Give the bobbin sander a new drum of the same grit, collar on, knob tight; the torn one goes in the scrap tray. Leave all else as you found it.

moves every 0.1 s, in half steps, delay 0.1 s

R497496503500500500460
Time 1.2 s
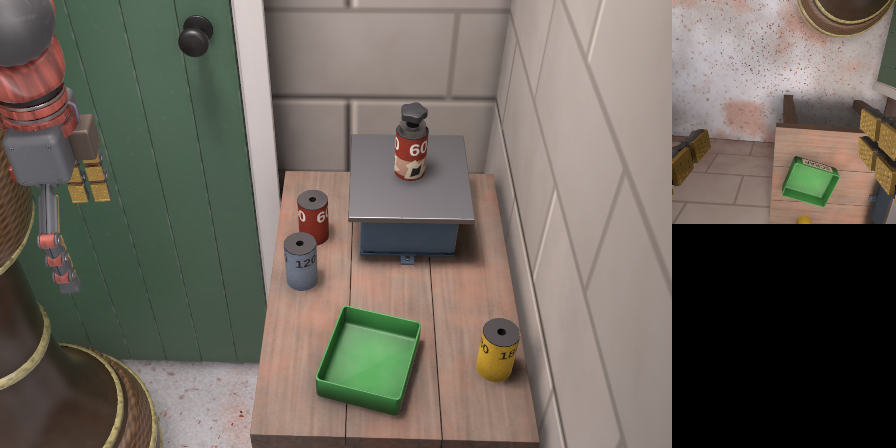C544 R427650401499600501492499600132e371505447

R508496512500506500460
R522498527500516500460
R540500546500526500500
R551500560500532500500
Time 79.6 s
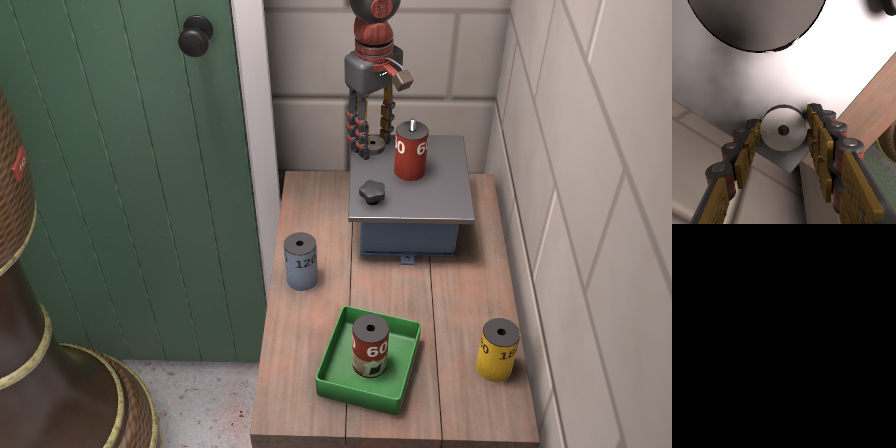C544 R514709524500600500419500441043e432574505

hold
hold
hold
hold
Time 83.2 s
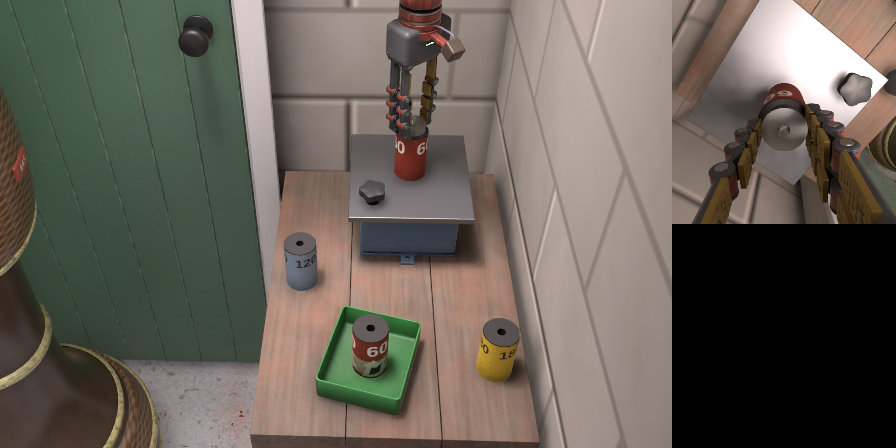C544 R530685506500600500419500441042e435569494

hold
hold
R497498497500500500516
hold
hold
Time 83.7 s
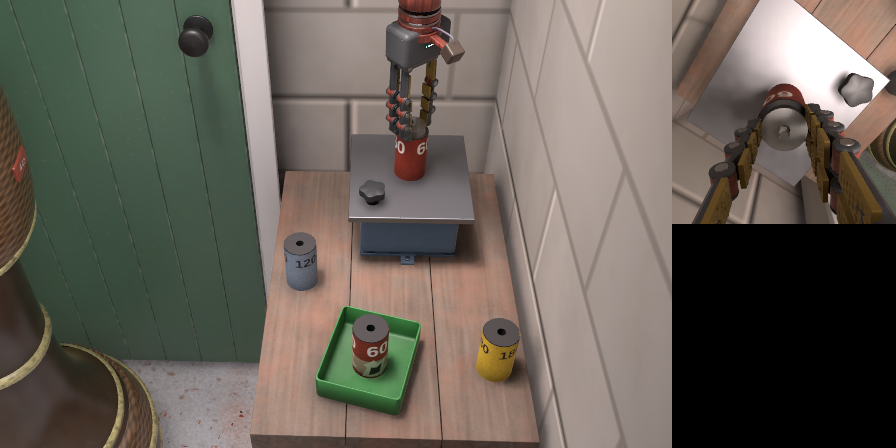C544 R530685506500600500419500441042e435569494

hold
hold
hold
R497484497
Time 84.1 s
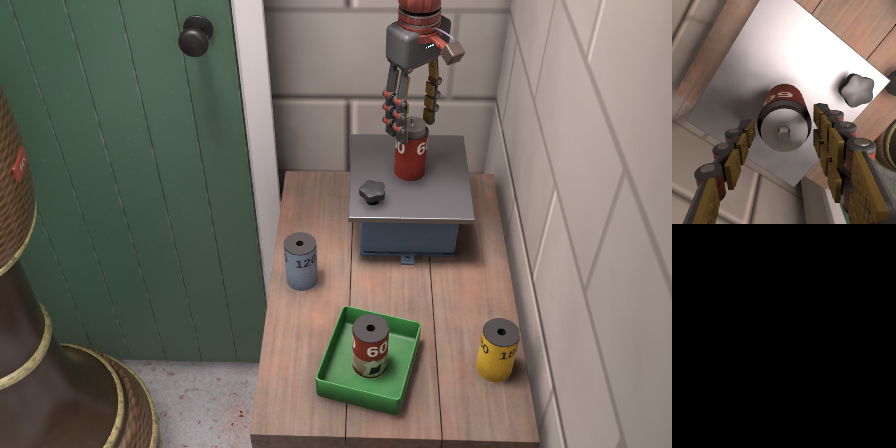C544 R530686506500600500419500441058e435569494

R495462496
R488446489
R474444475
R459462456
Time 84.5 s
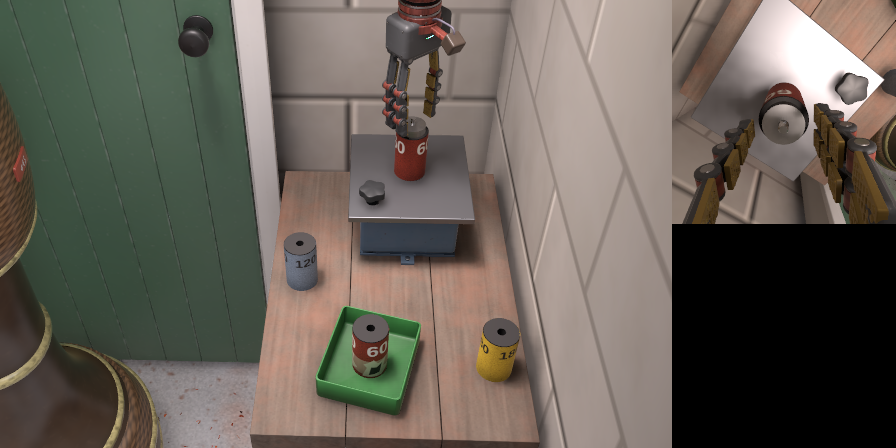C544 R529680505500600500419500441058e434564494

R447484443
R442512439
R447536443
R457556455
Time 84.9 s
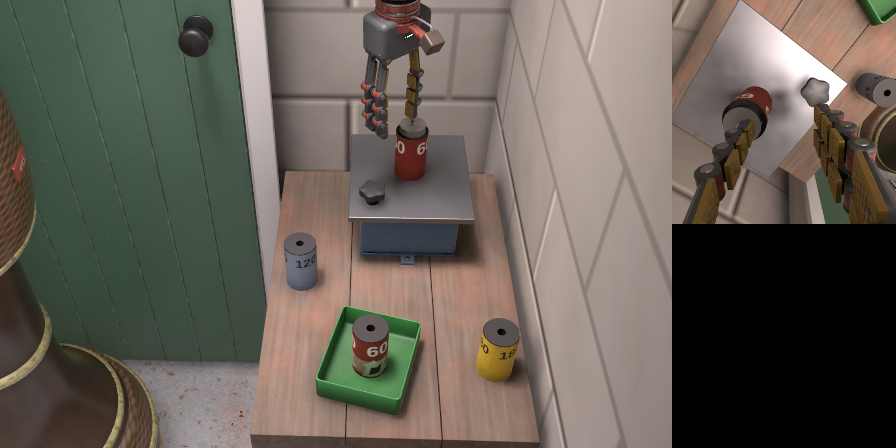C544 R520677495501600500419501441058e428552488

R470572468
R482570481
R489556491
R494532495
